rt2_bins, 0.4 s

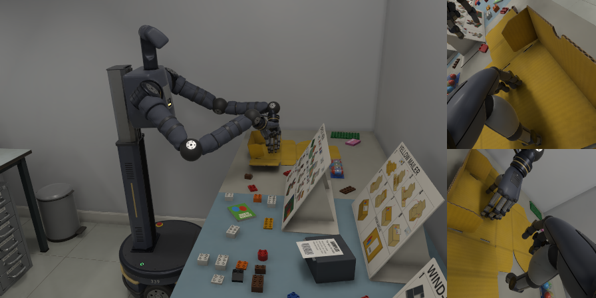R 625 -109 120, 33 10 -94, 39 89 24, 46, tips 15 5 122, 15 89 123, 6 44 74, -10 40 66, -21 39 60. L 626 93 15, 3 -2 -100, 9 100 -2, 94, tips 15 9 123, 21 -100 125, 6 -99 124, -13 -100 121, -28 -100 105. Base. Camera 549 -1775 726, -9 93 -36, 100 8 -5

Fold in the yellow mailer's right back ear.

0 157 129 109 110 119 172 114 129 124 130 128 130 129 128 128 128 128 128 128 128 128 128 128 128 128 128 128 128 46 128 126 129 129 129 128 127 127 128 128 128 128 128 128 128 128 128 128
